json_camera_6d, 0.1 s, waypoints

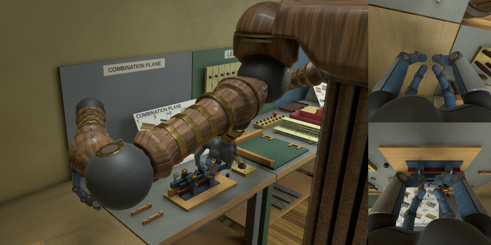R 95 181 1314, -34 69 63, -93 -33 -15, 34, tips 0 -26 178, 28 0 179, 0 27 179, -28 0 179. L -259 237 1001, -1 94 34, 99 -4 13, 25, tips 0 22 179, 23 0 179, 0 -23 179, -22 0 179. Base. Camera 728, 1 -94 -33
{"right": {"position": [0.095, 0.181, 1.314], "rotation": [-0.104, 0.642, -0.760, -0.933, -0.327, -0.149], "gripper": 0.034, "thumb": [0.000, -0.026, 0.178], "index": [0.028, 0.000, 0.179], "middle": [0.000, 0.027, 0.179], "ring": [-0.028, 0.000, 0.179]}, "left": {"position": [-0.259, 0.237, 1.001], "rotation": [-0.134, -0.333, 0.933, 0.991, -0.038, 0.128], "gripper": 0.025, "thumb": [0.000, 0.022, 0.179], "index": [0.023, 0.000, 0.179], "middle": [0.000, -0.023, 0.179], "ring": [-0.022, 0.000, 0.179]}, "base": [0.000, 0.000, 0.000]}

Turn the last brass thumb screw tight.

{"right": {"position": [0.140, 0.166, 1.357], "rotation": [-0.097, 0.633, -0.768, -0.936, -0.320, -0.146], "gripper": 0.034, "thumb": [0.000, -0.026, 0.178], "index": [0.028, 0.001, 0.179], "middle": [0.000, 0.027, 0.179], "ring": [-0.027, 0.000, 0.178]}, "left": {"position": [-0.256, 0.235, 1.001], "rotation": [-0.139, -0.331, 0.933, 0.990, -0.037, 0.135], "gripper": 0.025, "thumb": [0.000, 0.022, 0.179], "index": [0.023, 0.000, 0.179], "middle": [0.000, -0.022, 0.179], "ring": [-0.022, 0.000, 0.179]}, "base": [0.000, 0.000, 0.000]}
